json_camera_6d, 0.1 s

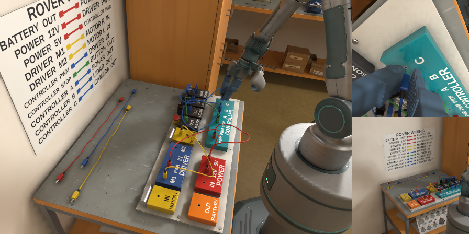R 218 -87 1142, -42 82 38, 41 55 -73, 11. Base. Camera 726, 5 -76 -65
{"arm": {"position": [0.218, -0.087, 1.142], "rotation": [0.805, 0.152, 0.573, 0.415, 0.547, -0.727], "gripper": 0.011}, "base": [0.000, 0.000, 0.000]}

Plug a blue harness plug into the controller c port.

{"arm": {"position": [0.217, -0.083, 1.145], "rotation": [0.806, 0.152, 0.573, 0.414, 0.548, -0.727], "gripper": 0.000}, "base": [0.000, 0.000, 0.000]}
